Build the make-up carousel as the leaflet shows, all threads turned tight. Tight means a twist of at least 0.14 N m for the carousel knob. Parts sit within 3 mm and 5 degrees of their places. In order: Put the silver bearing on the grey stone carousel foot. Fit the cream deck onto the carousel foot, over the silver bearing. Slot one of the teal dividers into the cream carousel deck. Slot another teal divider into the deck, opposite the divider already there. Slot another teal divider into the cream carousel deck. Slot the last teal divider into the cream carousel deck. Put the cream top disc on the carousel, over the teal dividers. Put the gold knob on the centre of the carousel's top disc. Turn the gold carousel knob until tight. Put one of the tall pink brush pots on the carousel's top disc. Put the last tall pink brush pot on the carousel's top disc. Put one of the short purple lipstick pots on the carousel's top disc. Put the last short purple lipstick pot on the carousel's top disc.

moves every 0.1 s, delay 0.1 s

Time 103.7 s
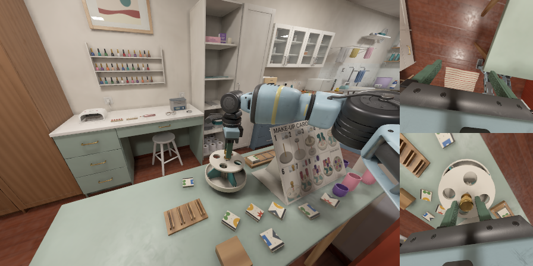C527 R525580365500600500498500600039e582523314 L377577238500600501593500536110e363546166

R500500500500446500500e501503501
R501500500500446500500
R500500500500445500500
R500501500500445499500e500504501
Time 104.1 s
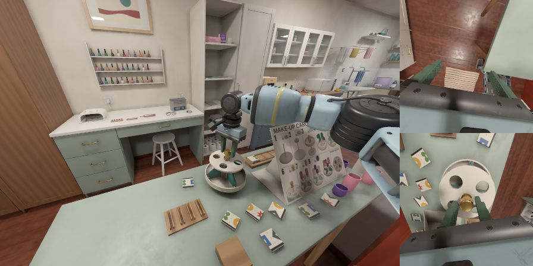C527 R525580366500600501426500568039e583525314 L377577238500600501593500536110e363546166

R500500500500446499500
R500499500500445500500
R500500500499445500500e500504501
R500500500500445500500
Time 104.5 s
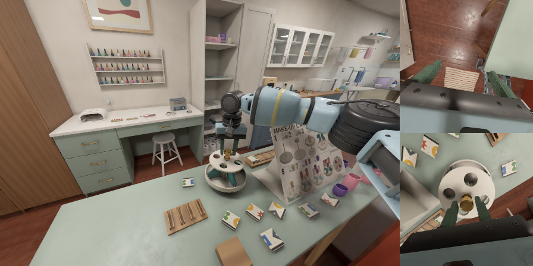C527 R525580365500600500400500493039e583527315 L377577238500600501593500536110e363546166

R500500500500445500500
R500500500500445499500e499502501
R500500500500446499500
R500499500500445500500
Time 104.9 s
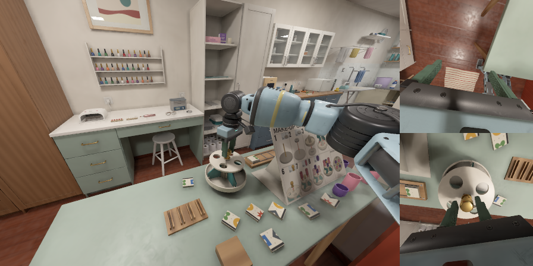C527 R525580365500600500436500423039e583529315 L377577238500600501593500536110e363546166

R501500500500446500500e502503500
R500500500500445500500
R499500500500445500500
R500500500500445500500e499501501
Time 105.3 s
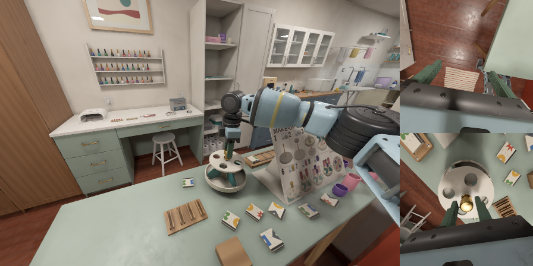C527 R525580365500600500512500401039e583530315 L377577238500600501593500536110e363546166

R500500500500445500500
R500499500500445500500
R500500500500446499500e500502500
R500500501500445500500
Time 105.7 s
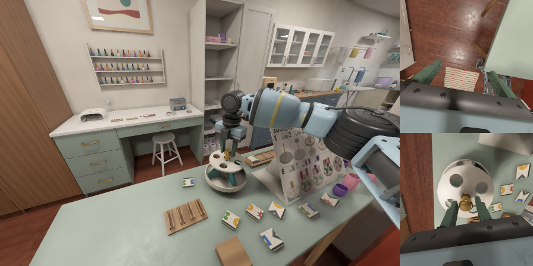C527 R525580365500600500580500440039e584531316 L377577237500600501593500536110e363546166

R500500500500445500500
R500500500500446500500e501503500
R500500500500447500500
R500500500500456500500
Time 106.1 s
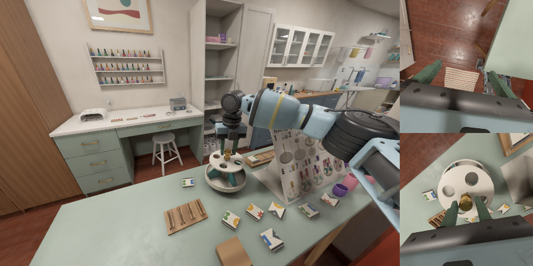C527 R525580365500600500599500516039e584533316 L377577238500600501593500536110e363546166

R500500500500468500461
R500499500500483500500e499497500
R500500500500494500500
hold
